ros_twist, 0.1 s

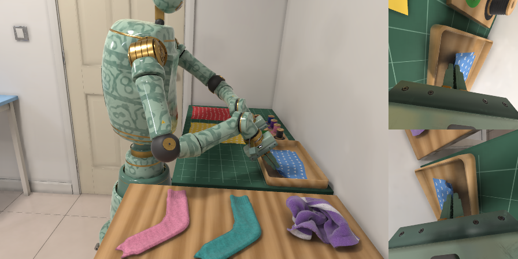R 544 -262 43, 65 0 -76, -76 0 -65, 3. L 547 -70 39, 64 0 -77, 77 0 64, 3. Base. Camera 270 -1186 521, -3 93 -36, 100 5 4

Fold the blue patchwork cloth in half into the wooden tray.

right_twist: {linear: {x: -0.006, y: 0.003, z: 0.001}, angular: {x: 0.00, y: 0.00, z: 0.00}}
right_gripper: {position: 0.017}
left_twist: {linear: {x: -0.001, y: -0.004, z: 0.002}, angular: {x: 0.00, y: 0.00, z: 0.00}}
left_gripper: {position: 0.017}
cmd_vel: {linear: {x: 0.000, y: 0.000}, angular: {z: 0.00}}
